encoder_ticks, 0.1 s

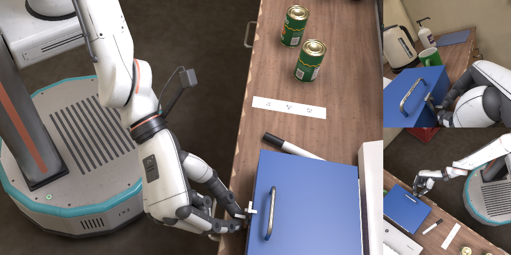R joints 95 31 112 -7 -28 81, 73 -737 39, 56 -55 -62, -71 -71 -1, 0, tips 22 56 175, 25 77 177, 9 63 89, -15 60 80, -31 60 72. Torso joints 420. Camera -146 -927 671, 34 49 -80, 84 -55 2
3130,2402,3326,1972,1733,2971,0,22,56,175,25,77,177,9,63,89,-15,60,80,-31,60,72,420

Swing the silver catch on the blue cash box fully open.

3124,2402,3335,2027,1701,2922,1,24,76,167,27,57,168,9,63,89,-15,61,80,-31,60,72,420
